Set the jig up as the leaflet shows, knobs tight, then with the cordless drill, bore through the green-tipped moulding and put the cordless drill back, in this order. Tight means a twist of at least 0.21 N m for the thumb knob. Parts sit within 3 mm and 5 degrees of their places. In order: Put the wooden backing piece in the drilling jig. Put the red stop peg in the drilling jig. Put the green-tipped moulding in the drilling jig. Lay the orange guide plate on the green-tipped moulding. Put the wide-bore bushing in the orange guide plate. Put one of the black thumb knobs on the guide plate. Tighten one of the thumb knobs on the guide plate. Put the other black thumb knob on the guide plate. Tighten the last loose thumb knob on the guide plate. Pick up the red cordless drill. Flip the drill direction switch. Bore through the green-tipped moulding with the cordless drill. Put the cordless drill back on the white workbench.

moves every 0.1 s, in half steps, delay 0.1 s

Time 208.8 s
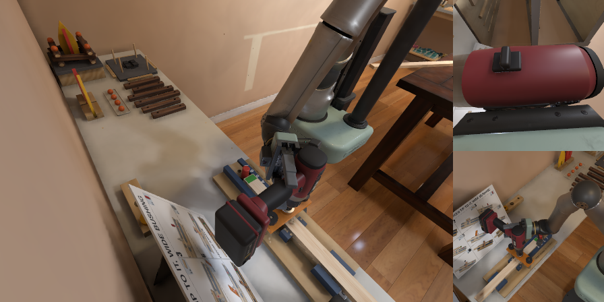C546 R537589313493497400501400503060e572507385

R501500504
hold
hold
hold
hold
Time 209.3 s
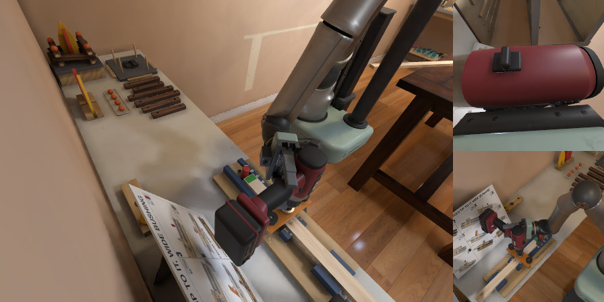C546 R537589313493498400501400502060e572507385

hold
hold
hold
hold
hold
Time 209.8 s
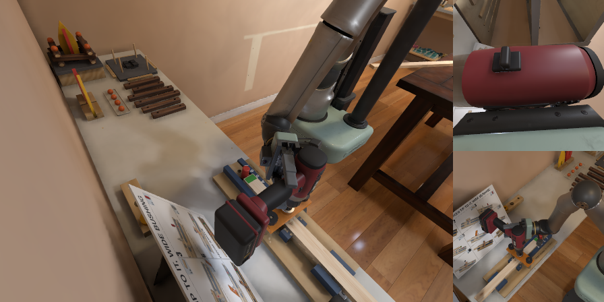C546 R537589313493498400501400502060e572507385

hold
R507496505497502505500
R510496508493502506500
R510500508
R507508505
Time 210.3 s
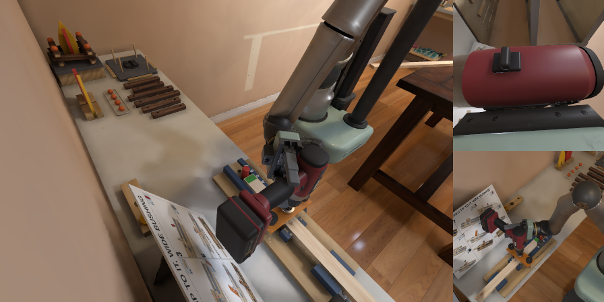C546 R538589314492496400503400504060e572507385

R507512505
R507514505498500502500
R507518505
R507520505
hold
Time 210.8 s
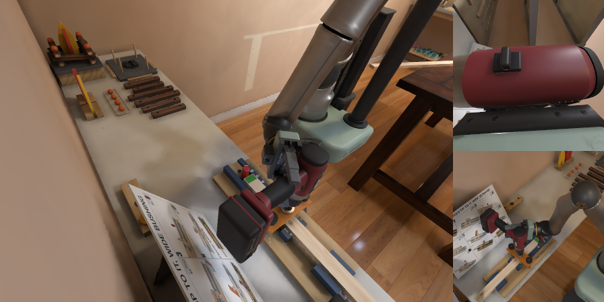C546 R538589314493494400503400505061e572507384

hold
hold
hold
hold
hold
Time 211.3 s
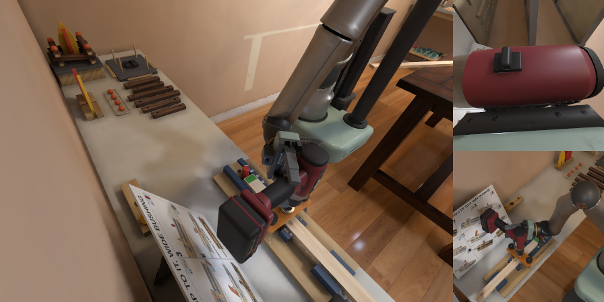C546 R538589314493494400503400506061e572507384

R506520507
hold
hold
R507520505
hold
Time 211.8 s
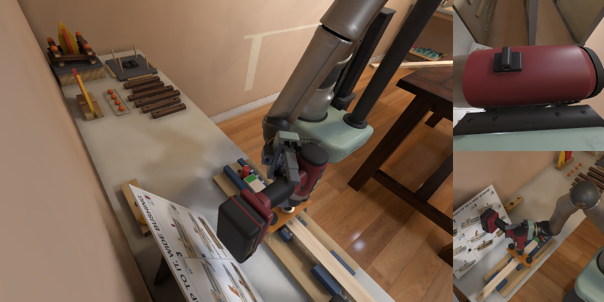C546 R538589315493494400503400506061e571508384

hold
hold
R507520505
hold
hold
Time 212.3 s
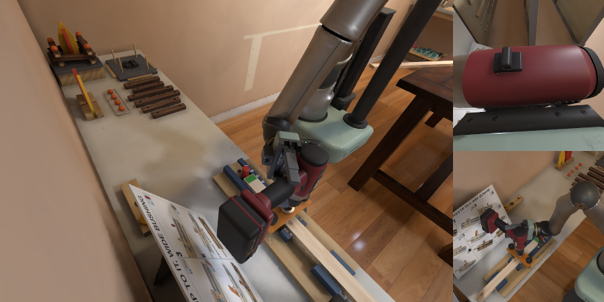C546 R538589314493494400503400506061e571508384

hold
hold
R507520505
hold
hold
